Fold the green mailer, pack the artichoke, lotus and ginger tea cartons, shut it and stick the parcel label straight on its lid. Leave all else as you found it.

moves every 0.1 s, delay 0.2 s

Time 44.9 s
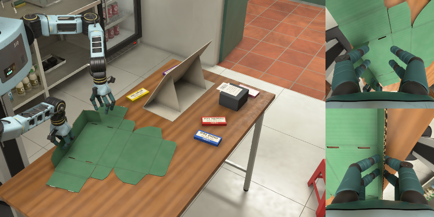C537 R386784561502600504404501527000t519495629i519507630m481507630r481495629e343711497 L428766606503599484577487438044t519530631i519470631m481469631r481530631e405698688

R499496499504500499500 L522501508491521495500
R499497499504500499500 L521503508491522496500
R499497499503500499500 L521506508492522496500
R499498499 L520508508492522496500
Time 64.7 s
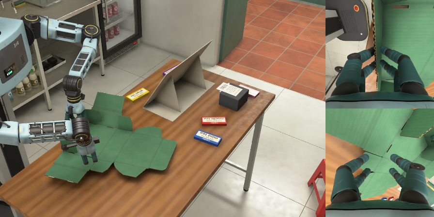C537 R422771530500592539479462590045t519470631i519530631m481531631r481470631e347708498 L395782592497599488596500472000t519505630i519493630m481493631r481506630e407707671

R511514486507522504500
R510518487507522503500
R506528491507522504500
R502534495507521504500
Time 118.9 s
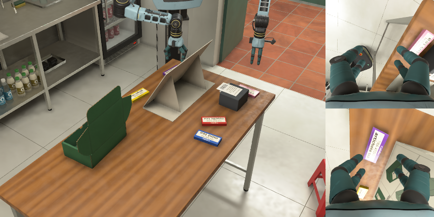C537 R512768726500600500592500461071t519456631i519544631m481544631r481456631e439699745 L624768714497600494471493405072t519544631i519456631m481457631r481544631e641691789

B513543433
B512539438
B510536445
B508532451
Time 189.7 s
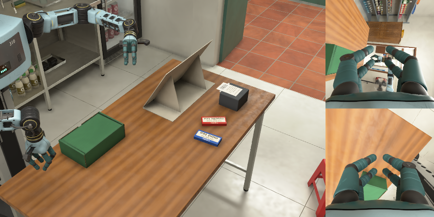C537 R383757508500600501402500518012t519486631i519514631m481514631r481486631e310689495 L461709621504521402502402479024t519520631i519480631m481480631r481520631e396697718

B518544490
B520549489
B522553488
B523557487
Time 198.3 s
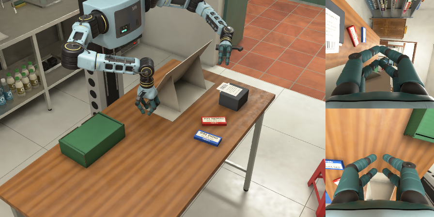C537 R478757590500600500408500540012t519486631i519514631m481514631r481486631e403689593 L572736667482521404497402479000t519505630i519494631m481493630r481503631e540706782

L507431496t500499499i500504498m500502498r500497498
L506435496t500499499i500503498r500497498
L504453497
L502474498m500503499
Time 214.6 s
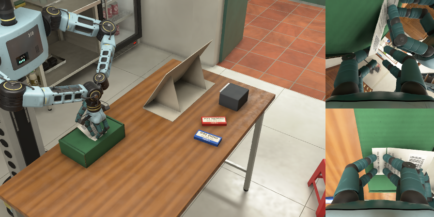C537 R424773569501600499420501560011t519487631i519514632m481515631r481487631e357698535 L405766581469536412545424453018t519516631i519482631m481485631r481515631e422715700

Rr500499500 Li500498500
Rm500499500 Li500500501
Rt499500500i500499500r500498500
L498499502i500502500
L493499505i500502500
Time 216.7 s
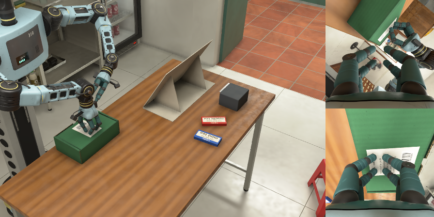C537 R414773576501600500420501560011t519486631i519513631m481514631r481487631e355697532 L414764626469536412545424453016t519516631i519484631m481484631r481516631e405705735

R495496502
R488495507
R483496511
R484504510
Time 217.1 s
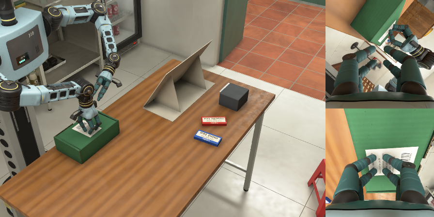C537 R413773577500600500420500560012t518486631i519514631m481514631r481486631e354696532 L415764627469536412545424453016t519516631i519484631m481484631r481516631e405705736

R491511506
hold
R498507500
Rm500501500
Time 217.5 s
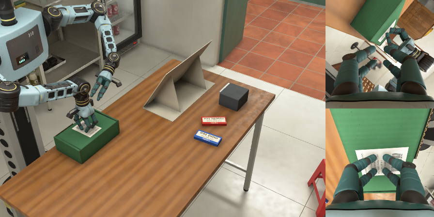C537 R409773579501600500420501560012t518486631i519514631m481514631r481486631e354697531 L415764627469536412545424453016t519516631i519484631m481484631r481516631e405705736

R499507500t501500501
Rr500500501
hold
R498507500
hold
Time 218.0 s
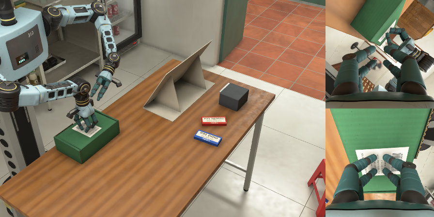C537 R410773579501600500420501560011t519487631i519514631m481514631r481487631e354697532 L415764627469536412545424453016t519516631i519484631m481484631r481516631e405705735

hold
Rt500499501
hold
Rr500498501 L500500499
hold
Rm500500499
hold
Rt500498502r500498502
Rm500500501
R498506500m500500501r500497502
R498499500
R497491500r500497501
R495488502 L499499499
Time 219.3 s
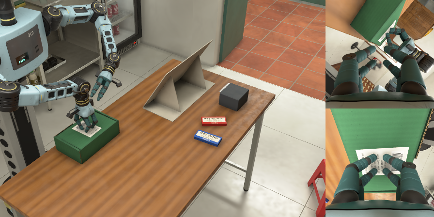C537 R410773580501600499420501559012t519486632i519514631m481514631r481486632e354697531 L415764627469536412545424453016t519516631i519484631m481484631r481516631e405705735

R491488505501499500500t500500499r500500499
R482492512500498500500r500501499
R476497518500497500500t500501499e499497499
R479506516
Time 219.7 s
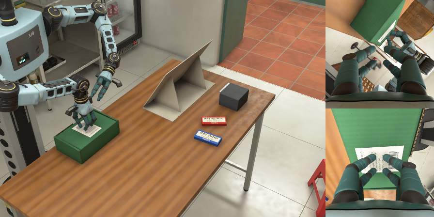C537 R407770581500600500419500559013t519485632i519514631m481514631r481485632e353695530 L415764627469536412545424453016t519516631i519484631m481484631r481516631e405705735

R487514509r500501500
R494517503
R498514501
R499509500
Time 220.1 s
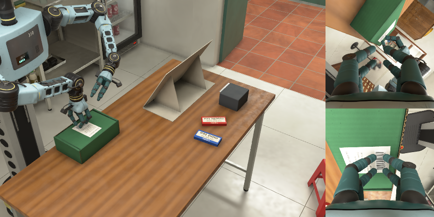C537 R402773586500600500418500557012t519486631i519514631m481514631r481486631e353696530 L415764627469536412545424453016t519516631i519484631m481484631r481516631e405705735

R498507500
Rr500499500
hold
hold
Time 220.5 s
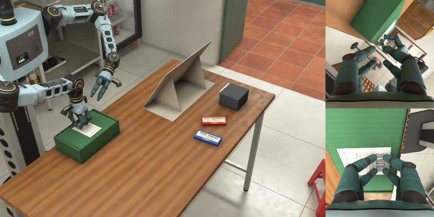C537 R402774585501600499418501557011t519487631i519514631m481514631r481487631e353697531 L415764627469536412545424453016t519516631i519484631m481484631r481516631e405705735

R497485499t500492501i500506500m500506500r500492501 L499497504t500506500i500494500m500494500r500506500
R495465495t500478500i500521499m500521499r500478500 L499495509t500517500i500483500m500483500r500517500
R489456484t500478500i500519500e483477483 L499493513
R480463473t500487500i500514500m500514500r500486500e472479478 L498492514r500512500
R473474463t500497500i500505500r500495500 L497492514m500495500
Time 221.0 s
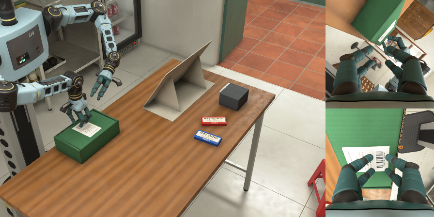C537 R401765584501600500418500557042t519469631i519528631m481528631r481471631e350693528 L415763629469536412545424453041t519529631i519472631m481472631r481528631e404703737

R470481457 L498492513
R468485454 L498493513
R468485454 L499493513
R467485454t500501500 L498493514
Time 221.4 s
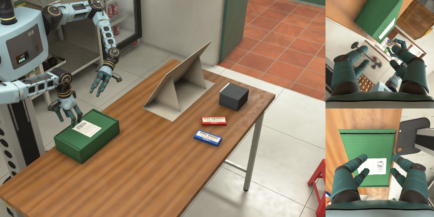C537 R391757570501600501418501557050t519466631i519533631m481533631r481466631e335689519 L415760634469536412545424453050t519533631i519467631m481467631r481533631e400700740

R467485454 L498493513
R467485454 L498495509
R469487457
R478491470
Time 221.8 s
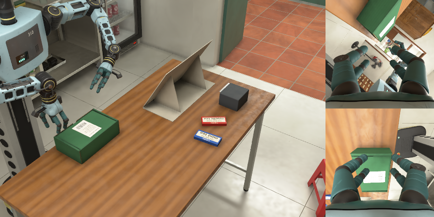C537 R380752554501600501418501557050t519467631i519533631m481534631r481466631e315688513 L414758639469536412545424453050t519533631i519467631m481467631r481533631e397697743

hold
R496498495 L500500501
R499499499
hold
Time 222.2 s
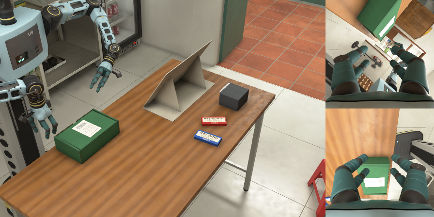C537 R375750546500600501418500557050t519467631i519533631m481534631r481466631e306688512 L414758639469536412545424453050t519533631i519467631m481467631r481533631e397697743

hold
hold
hold
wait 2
L499499501
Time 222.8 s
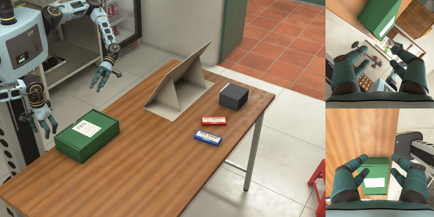C537 R375750546500600500418500557050t519467631i519533631m481534631r481466631e306688512 L414758639469536412545424453050t519533631i519467631m481467631r481533631e397697743

hold
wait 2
L499500500
hold
hold
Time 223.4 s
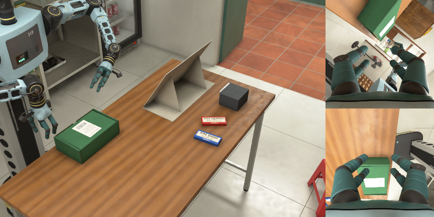C537 R375750546500600500418500557050t519467631i519533631m481534631r481466631e306688512 L414757639469536412545424453050t519533631i519467631m481467631r481533631e397697743

hold
hold
hold
hold
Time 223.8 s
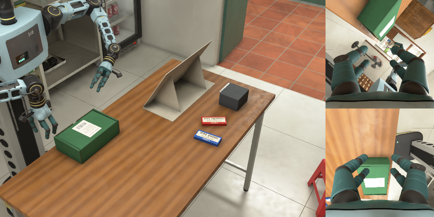C537 R375750546500600500418500557050t519467631i519533631m481534631r481466631e306688512 L414758639469536412545424453050t519533631i519467631m481467631r481533631e397697743

done
